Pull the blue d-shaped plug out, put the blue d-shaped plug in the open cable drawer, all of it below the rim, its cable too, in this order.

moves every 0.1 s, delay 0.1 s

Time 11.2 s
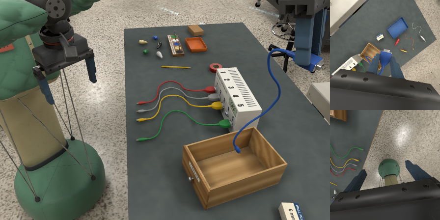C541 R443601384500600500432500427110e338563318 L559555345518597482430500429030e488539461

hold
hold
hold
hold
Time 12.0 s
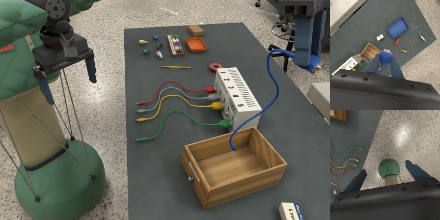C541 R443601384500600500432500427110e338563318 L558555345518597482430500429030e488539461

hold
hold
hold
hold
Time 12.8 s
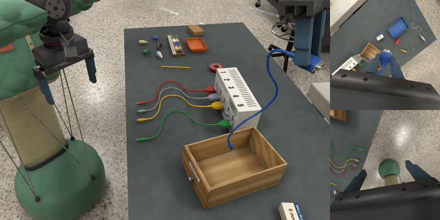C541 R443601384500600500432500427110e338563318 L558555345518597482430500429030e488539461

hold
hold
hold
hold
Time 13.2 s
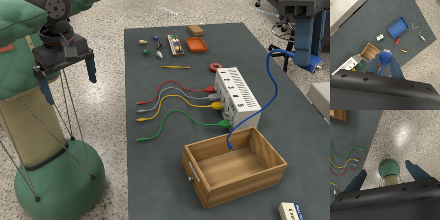C541 R443601384500600500432500427110e338563318 L558555345518597482430500429030e488539461

hold
hold
hold
hold
hold
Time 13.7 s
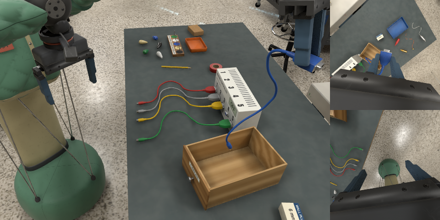C541 R443601384500600500432500427110e338563318 L558555345518597482430500429030e488539461

hold
hold
L498510503
L497523502500501500500
L497536501499502501500
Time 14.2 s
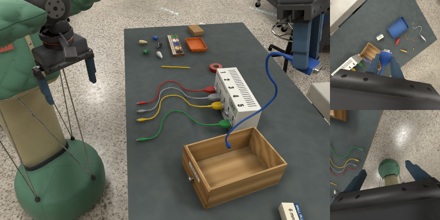C541 R443601384500600500432500427110e338563318 L558560345519597482429500429030e491541464

L497544501499502501500
L496550501499502501500e515527502
L495551500499503501500e512526501
L494549500499503501500
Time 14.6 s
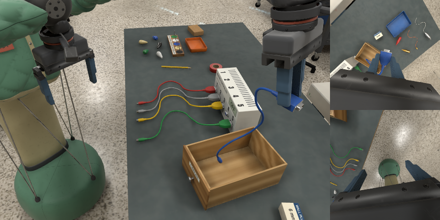C541 R443601384500600500432500427110e338563318 L557580344517597480427499432030e499548472

L493550500499503501500
L493552501499503502500
L493550501499504502500e508530496
L491551501499507503500e507531497
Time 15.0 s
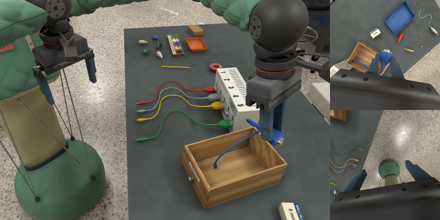C541 R443601384500600500432500427110e338563318 L554603343514597478424496435030e505558477

L487549501499510504500e507534497
L485548502498513505500e509539497
L484544504498515506500e508538497
L483539508499517506500e506534499
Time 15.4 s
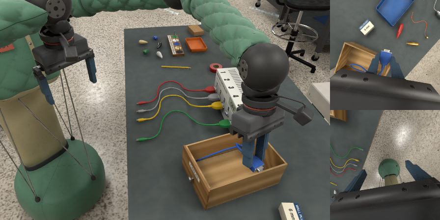C541 R443601384500600500432500427110e338563318 L549623344503597475414490450030e510570481

L484535513500518506500e506533499
L485527516501517505500e505529500
L486523520502517505500e504524501
L486520523502518504500e504521502
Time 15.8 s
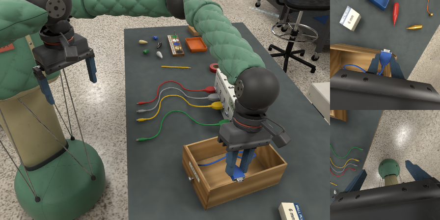C541 R443601384500600500432500427110e338563318 L542637350490597477405483474030e514579486

L488519525503518503500e503519503
L491521525504517501500e502517500
L492528524505517500500e501519497
L496536522506515497500e500520494
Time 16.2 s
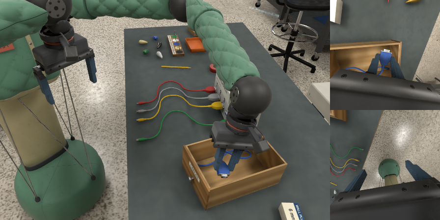C541 R443601384500600500432500427110e338563318 L538647360482597485402482498030e517584492

L499542518506513494500e498518491
L501540513505509493500e497517488
L502531508504505493500e496514488
L501523504503502494500e495510486
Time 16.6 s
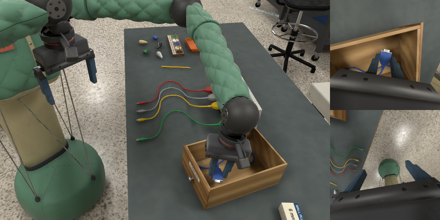C541 R443601384500600500432500427110e338563318 L539664365489599495401490511030e517588492

L500518503502501495500e496512485
L500508502e497511487
L500503501
hold
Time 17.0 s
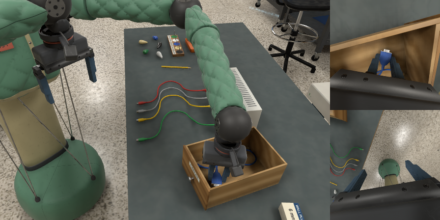C541 R443600384500600500432500427110e338563318 L539668366494600496401495512030e517589491

hold
L499499501500500500500
hold
hold
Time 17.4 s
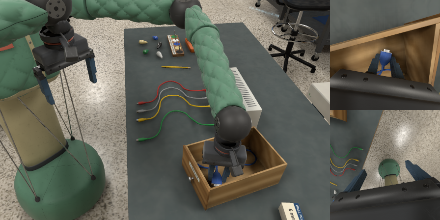C541 R443601384500600500432500427110e338563318 L539668366494600496401495512030e517589491

hold
L499498501
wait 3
L499498501500500500520
hold
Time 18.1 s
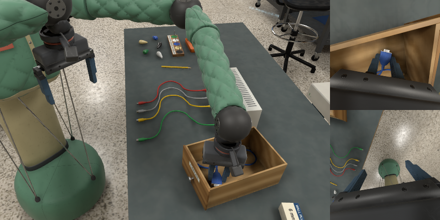C541 R443601384500600500432500427110e338563318 L539668366494600496401495512033e517589491

hold
hold
hold
L499492501
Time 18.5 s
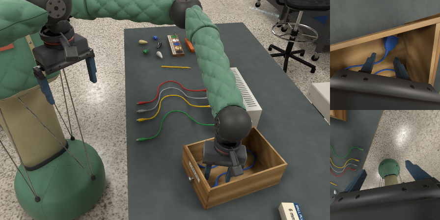C541 R443601384500600500432500427110e338563318 L539668366494600496401494512050e517589491

L499483501
L500470500
L499457500500500500540e496486491
L499447500500500500540e495479492
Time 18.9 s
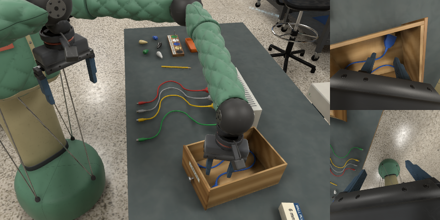C541 R443601384500600500432500427110e338563318 L539657366494600496401494512050e517584492

L499444501501500499540
L499445501501500500540
L499446500500500500524e494483490
L499455501e494484490
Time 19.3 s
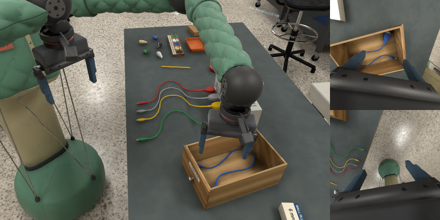C541 R443601384500600500432500427110e338563318 L539635366494600496401495512110e516573493

L499463501
L499477501
hold
hold
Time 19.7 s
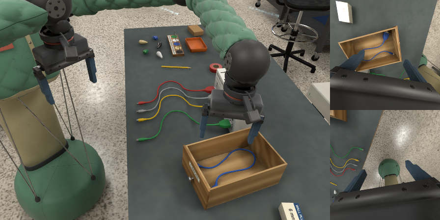C541 R443601384500600500432500427110e338563318 L539624366494600496401495512110e515569493

hold
hold
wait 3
L500499501
hold
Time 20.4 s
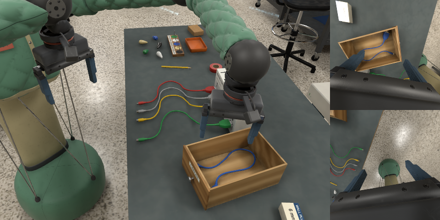C541 R443601384500600500432500427110e338563318 L539624366494600496401495512110e515569493

hold
hold
hold
hold
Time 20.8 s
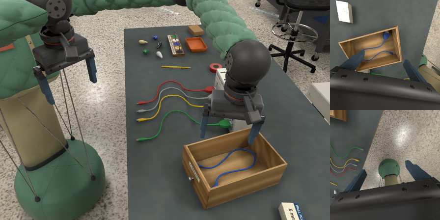C541 R443601384500600500432500427110e338563318 L540625366494600496401495512110e515569493

hold
hold
hold
hold
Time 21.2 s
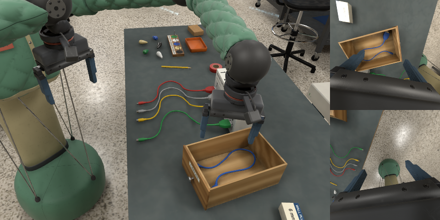C541 R443601384500600500432500427110e338563318 L540625366494600496401495512110e515569493

hold
hold
hold
hold
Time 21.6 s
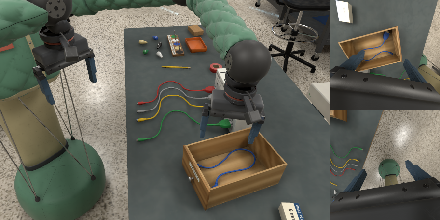C541 R443601384500600500432500427110e338563318 L540625366494600496401495512110e515569493

done
